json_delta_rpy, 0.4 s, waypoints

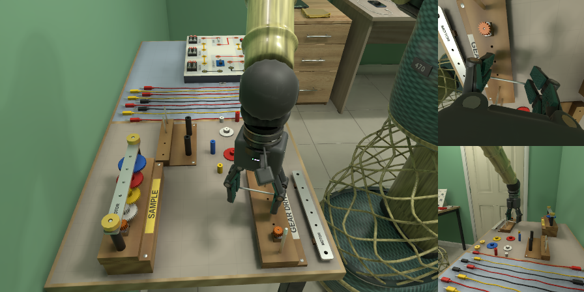R 679 223 57, 0 0 -100, 87 -49 0, 72. Camera 817 577 499, -14 -75 -65, -98 18 1

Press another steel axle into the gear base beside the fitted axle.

{"arm": {"position": {"x": -3.7, "y": 21.7, "z": -14.9}, "rotation": {"roll": 0.0, "pitch": -0.2, "yaw": 18.7}, "grip": 0.63}}
